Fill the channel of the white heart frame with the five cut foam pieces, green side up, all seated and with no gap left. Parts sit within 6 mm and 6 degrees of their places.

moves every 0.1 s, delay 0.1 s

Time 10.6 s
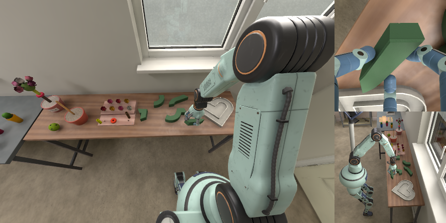C558 R544671343500600500481500598043t500470647i525515646m475514646e546533301

R508499506500488500500
R511499507500485500500
R512499508500483501500
R512499509500482501500t500501500
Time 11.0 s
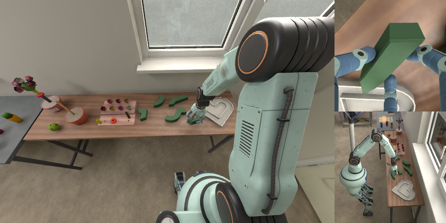C558 R548671345500600500462500592042t500470646i525515647m475515646e548533302

R513498509500482500500
R512498508500482500500
R513499508500482500500
R513499509500482500500
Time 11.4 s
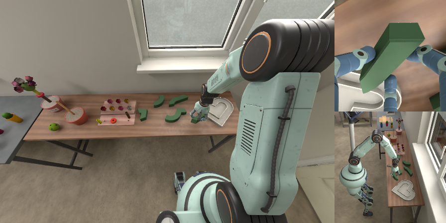C558 R554670349500600500438500579042t500470647i525515647m475515646e551534303

R512498509500482500500
R512498508501482500500
R512499508501481500500
R513499508500482500500
